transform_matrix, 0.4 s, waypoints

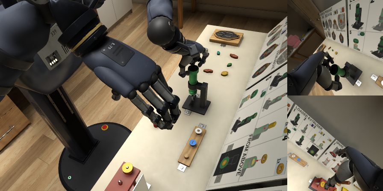R 578 -188 1195, 0 0 -100, 100 0 0, 96, tips 15 -12 123, 21 106 124, 4 106 125, -13 107 122, -28 104 102. L 563 146 987, 1 0 -100, -45 -89 0, 26, tips 17 -18 107, 16 -76 108, 7 -43 74, -10 -40 66, -22 -39 60. Camera 736 -403 1489, -41 56 -72, 88 45 -15
right matrix: 0.000 1.000 0.000 0.578 1.000 0.000 0.000 -0.188 0.000 0.000 -1.000 1.195; gripper: 0.096; thumb: 0.015 -0.012 0.123; index: 0.021 0.106 0.124; middle: 0.004 0.106 0.125; ring: -0.013 0.107 0.122; little: -0.028 0.104 0.102
left matrix: 0.894 -0.448 0.009 0.563 -0.448 -0.894 -0.004 0.146 0.009 -0.001 -1.000 0.987; gripper: 0.026; thumb: 0.017 -0.018 0.107; index: 0.016 -0.076 0.108; middle: 0.007 -0.043 0.074; ring: -0.010 -0.040 0.066; little: -0.022 -0.039 0.060

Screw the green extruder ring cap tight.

right matrix: 0.000 1.000 -0.001 0.578 1.000 0.000 0.000 -0.188 0.000 -0.001 -1.000 1.194
left matrix: 0.979 0.204 0.001 0.561 0.204 -0.979 0.001 0.144 0.001 -0.001 -1.000 0.986; gripper: 0.019; thumb: 0.017 -0.020 0.106; index: 0.018 -0.067 0.108; ring: -0.010 -0.041 0.066; little: -0.021 -0.039 0.059
